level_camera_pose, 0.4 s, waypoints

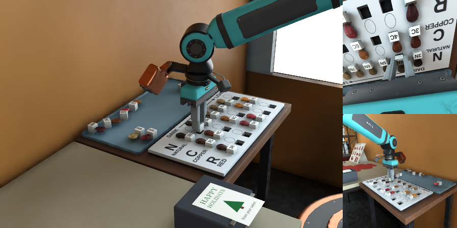R 58 546 991, 0 100 0, -53 0 -85, 21. Base. Camera 589, -1 46 89, 100 3 0
R514636498500600500447500415021 B500500500

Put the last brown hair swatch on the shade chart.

R515640498500600500447500415033
